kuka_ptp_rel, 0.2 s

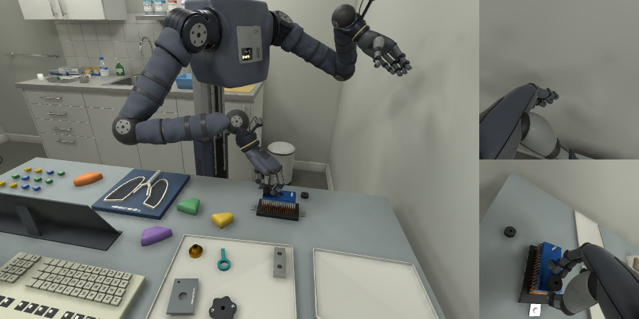R joints -10 42 -30 131 6 -68 39, 364 -190 86, 0 -1 -100, 98 17 0, 30, tips 15 24 125, 24 69 125, 6 69 125, -10 40 66, -22 39 60. L joints 51 38 -36 134 24 -113 125, 531 183 420, 60 -45 -66, -50 -86 13, 96, tips 15 12 123, 21 -106 124, 4 -106 125, -13 -107 122, -28 -104 102. Torso joints 855. Base. Camera 758 -741 535, -60 65 -46, 73 68 0

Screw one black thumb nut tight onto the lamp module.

R: PTP_REL {A1 8.52, A2 11.19, A3 -6.40, A4 -3.94, A5 21.61, A6 13.97, A7 -20.93}
R: GRIP(29.8)
L: PTP_REL {A1 -0.16, A2 0.20, A3 0.18, A4 -0.05, A5 0.12, A6 0.26, A7 -0.06}
